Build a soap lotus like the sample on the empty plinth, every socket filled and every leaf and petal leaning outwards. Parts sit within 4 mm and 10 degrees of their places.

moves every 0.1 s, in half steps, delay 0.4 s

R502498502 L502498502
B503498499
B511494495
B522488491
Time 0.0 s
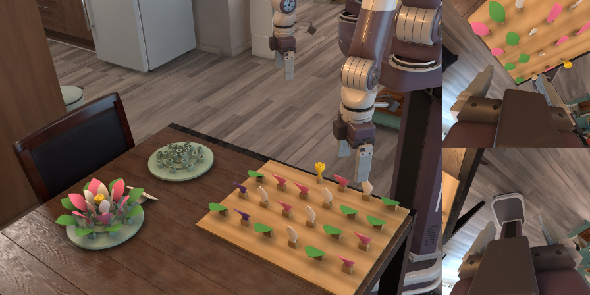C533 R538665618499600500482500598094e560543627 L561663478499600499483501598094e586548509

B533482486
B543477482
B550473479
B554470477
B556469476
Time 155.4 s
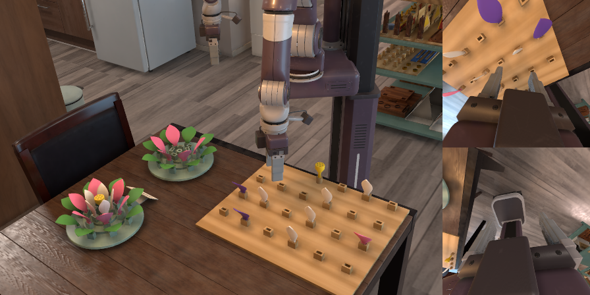C533 R481665659499600500500500600094e517550666 L527686501499600500473500596058e535565528

L593500409498450498500
L591502410498458496500
L587504414498466498500
L571512431498478498500
L553520449498490498500
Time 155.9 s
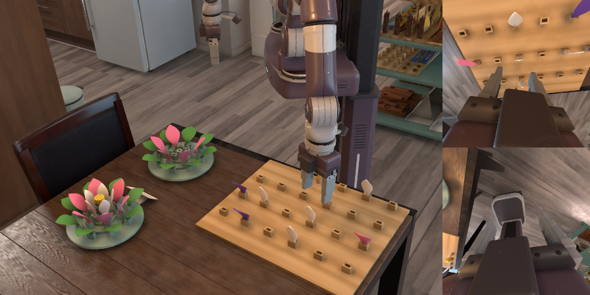C533 R481665659499600500500500600094e517550666 L548687479499600501436498577058e550573517

L529524473
L511520491
L502512500
hold
hold
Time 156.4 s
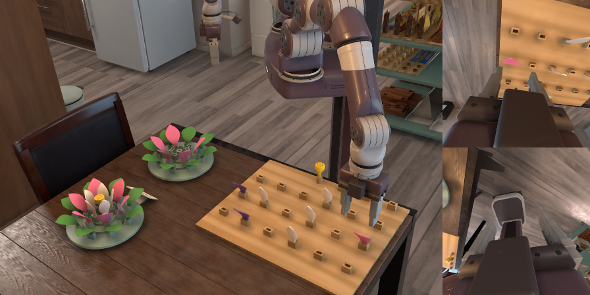C533 R481665659499600500500500600094e517550666 L567690461499600501422499562058e559585510

hold
hold
hold
L498498502
hold
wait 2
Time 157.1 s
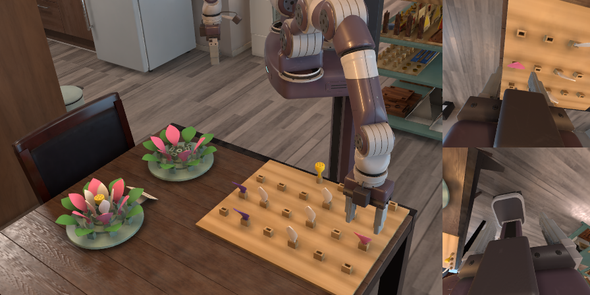C533 R481665659499600500500500600094e517550666 L567692460500600500422500562058e559586509

L500510502498498500500
L500524500
L498534500
L498538502
L500534502
L500528502
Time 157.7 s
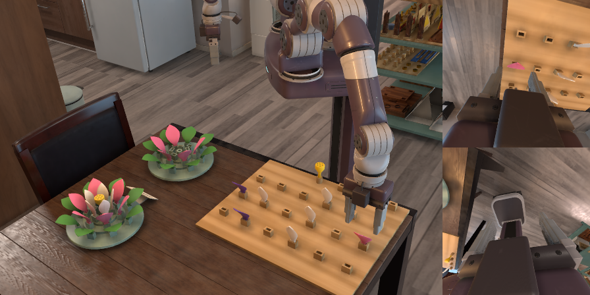C533 R481665659499600500500500600094e517550666 L567695460500600499421500561058e559588508

L500514502
hold
hold
L500498502498500500460
L500498502500500500460
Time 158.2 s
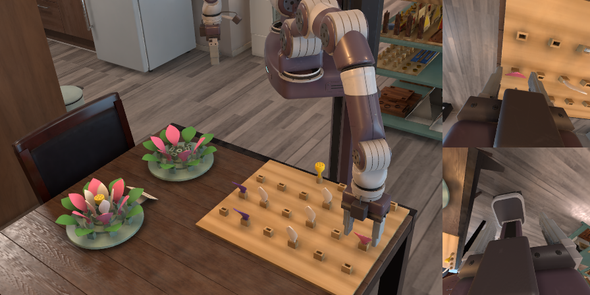C533 R481665659499600500500500600094e517550666 L567703460500600500421500561058e559594506

L500498502500500500460
L500498502500500500490
L500498502500500500490
L500498502500500500490
hold
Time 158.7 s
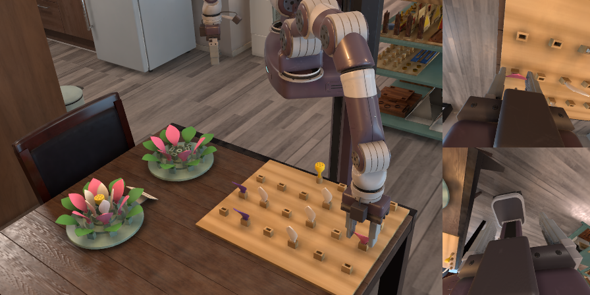C533 R481665659499600500500500600094e517550666 L567703460500600499421501561044e559594506

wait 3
L500480502
L500460502
L500434502
L497416506
L480406522500504500500
L458408542502512500500
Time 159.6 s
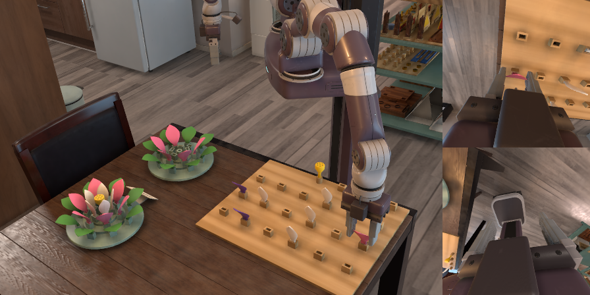C533 R481665659499600500500500600094e517550666 L567698460500600499421501561044e559590507

L435438566502534500500
L419470585502554502500
L413490590502568502500
L413494588502576502500
L413494588502580500500
